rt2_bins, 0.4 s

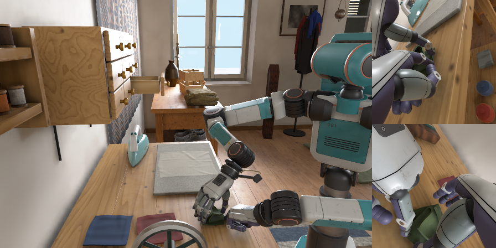R 561 -268 26, 11 -9 -99, 98 -17 13, 83, tips 15 -1 122, 21 96 121, 4 97 123, -13 97 120, -28 96 102. L 554 -179 -3, 7 -20 -98, 17 97 -19, 0, tips 33 -78 94, 29 -110 116, 5 -29 74, -8 -26 69, -19 -28 64. Camera 1149 123 570, -72 -62 -31, -65 76 0

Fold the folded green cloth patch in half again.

0 142 116 129 128 128 128 29 128 128 128 128 128 128 128 128 128 128 128 128 128 128 128 128 128 128 128 128 128 255 128 128 128 128 128 128 128 128 128 128 128 128 128 128 128
